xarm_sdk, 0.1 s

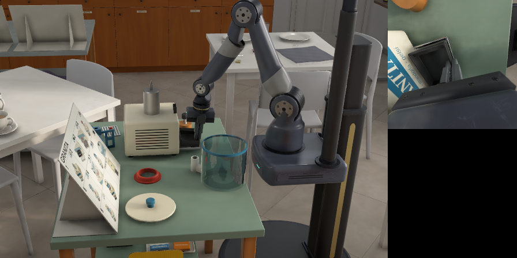R 370 -166 38, 8 -5 -100, -100 0 -8, 3. Base. Camera 621 1690 951, -11 -90 -43, -99 12 1
arm.set_servo_cartesian([369.5, -166.0, 38.3, -175.4, -2.9, -90.2])
arm.set_gripper_position(23)
base.move(0.0, 0.0, 0.0)

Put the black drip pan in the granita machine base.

arm.set_servo_cartesian([368.2, -164.4, 34.9, -178.6, 0.1, -89.7])
arm.set_gripper_position(0)
base.move(0.0, 0.1, 0.0)
